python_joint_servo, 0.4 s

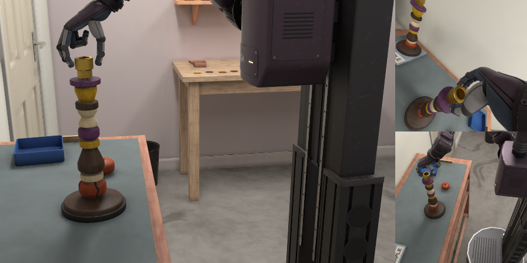R joints 132 15 -118 113 -96 64 -81, 471 29 1196, -1 0 -100, 100 0 -1, 40, tips 13 13 105, 20 65 105, 5 65 106, -8 34 53, -18 32 49. Torso joints 770. Base. Camera 477 1033 1359, -22 -93 -30, -97 23 0
arm.servo_j([2.296, 0.256, -2.060, 1.968, -1.681, 1.110, -1.420])
arm.gripper.move(0.040)
arm.move_thumb(0.013, 0.013, 0.105)
arm.move_index(0.020, 0.065, 0.105)
arm.move_middle(0.005, 0.065, 0.106)
arm.move_ring(-0.008, 0.034, 0.053)
arm.move_little(-0.018, 0.032, 0.049)
torso.move(0.770)
base.move(0.000, 0.000, 0.000)

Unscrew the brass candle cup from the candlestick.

arm.servo_j([2.396, -0.020, -2.193, 1.762, -1.334, 1.299, -0.974])
arm.gripper.move(0.030)
arm.move_thumb(0.013, 0.018, 0.105)
arm.move_index(0.020, 0.060, 0.105)
arm.move_middle(0.005, 0.059, 0.106)
arm.move_ring(-0.008, 0.034, 0.054)
